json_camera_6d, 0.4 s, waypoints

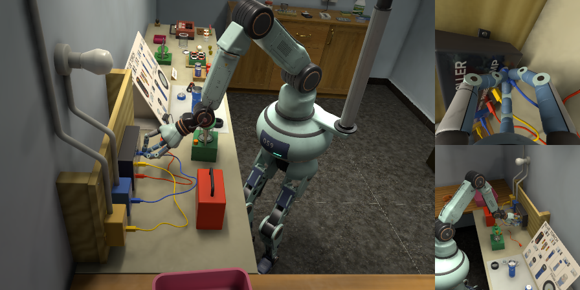R -257 24 1260, -83 52 19, 55 73 41, 5, tips 0 -7 142, 11 4 144, -12 5 144. Base. Camera 874, 10 -81 -59
{"arm": {"position": [-0.257, 0.024, 1.260], "rotation": [-0.072, -0.449, 0.891, 0.547, 0.729, 0.412], "gripper": 0.005, "thumb": [0.000, -0.007, 0.142], "index": [0.011, 0.004, 0.144], "middle": [-0.012, 0.005, 0.144]}, "base": [0.000, 0.000, 0.000]}

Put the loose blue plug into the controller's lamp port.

{"arm": {"position": [-0.255, 0.024, 1.260], "rotation": [-0.072, -0.448, 0.891, 0.549, 0.728, 0.411], "gripper": 0.012, "thumb": [0.000, -0.012, 0.143], "index": [0.014, 0.007, 0.144], "middle": [-0.015, 0.007, 0.145]}, "base": [0.000, 0.000, 0.000]}
